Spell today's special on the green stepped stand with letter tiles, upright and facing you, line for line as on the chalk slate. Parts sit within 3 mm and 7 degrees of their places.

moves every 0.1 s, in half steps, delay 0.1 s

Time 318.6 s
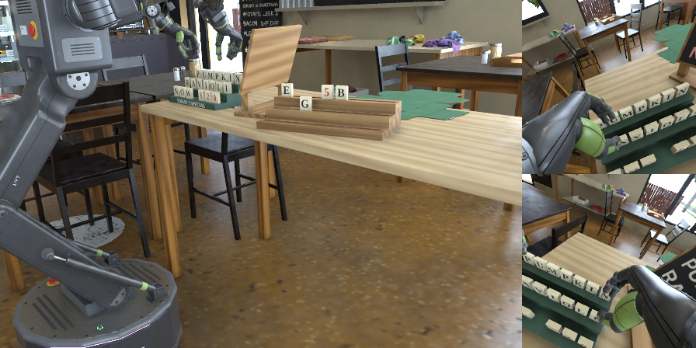C519 R464540713478594526573498569031t515524625i524569625m506569625r490541565l478540558e468473609 L427540755524594476426502432030t515476624i524430625m506431625r490459565l478461557e324511735

R433490437499502501500l501499501 L430490437l501500502
R433494437499502501500 L430494437
R431494438500502503500 L431494438496502501500
R440496444 L440496444
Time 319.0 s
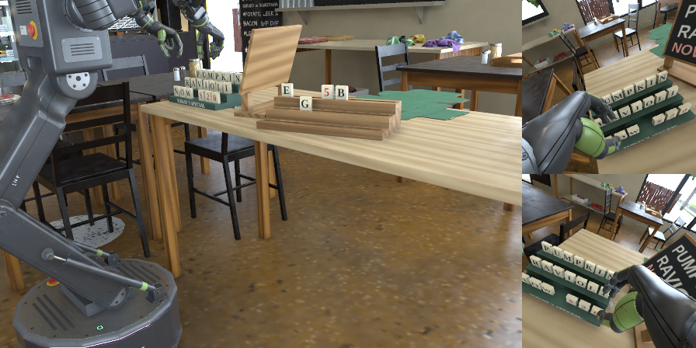C519 R449538699478594526574499567030t515524625i524569625m506569625r490541566l479539559e470468602 L412538742524594476426502433030t515476624i524430625m506431625r490459566l479461559e307509733

R452498454499502501500e497486491 L452498454
R473500474 L474498472
L490498490
hold
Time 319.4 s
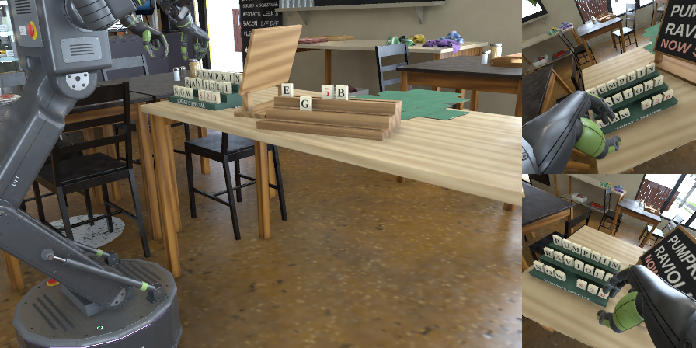C519 R439538690478594526575499566030t515524625i524569625m506569625r490541566l479539559e470465599 L401537732523594475425500433030t515476624i524430625m506431625r490459566l479461559e297506730

R501498499
hold
hold
hold
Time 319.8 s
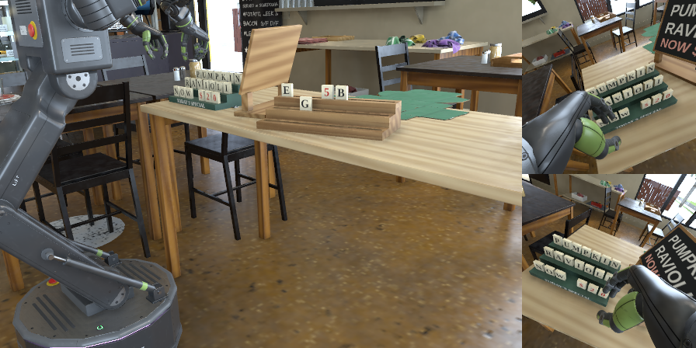C519 R439538690477594526575500566030t515524625i524569625m506569625r490541566l479539559e470465600 L401538733523594474425500433030t515476624i524430625m506431625r490459566l479461559e296506730

hold
hold
hold
hold
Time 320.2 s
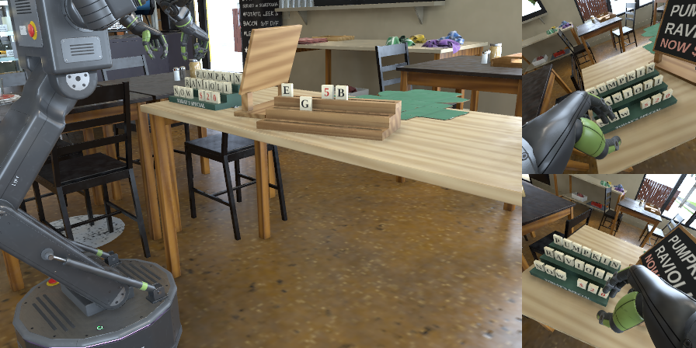C519 R439538690477594526575500566030t515524625i524569625m506569625r490541566l479539559e470465600 L401538732523594474425500434030t515476624i524430625m506431625r490459566l479461559e296506730

hold
hold
hold
hold
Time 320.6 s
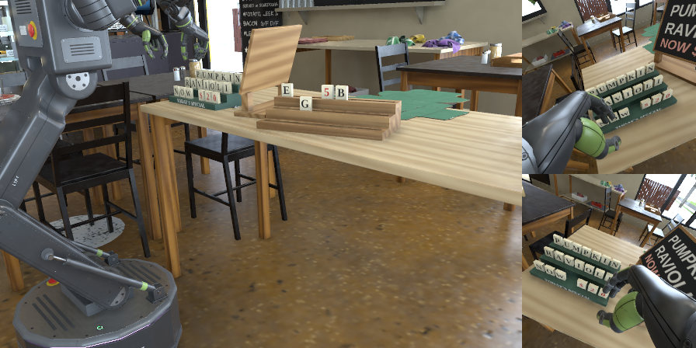C519 R439538690477594526575500566030t515524625i524569625m506569625r490541566l479539559e470465600 L401538732523594474425500434030t515476624i524430625m506431625r490459566l479461559e296506730

done
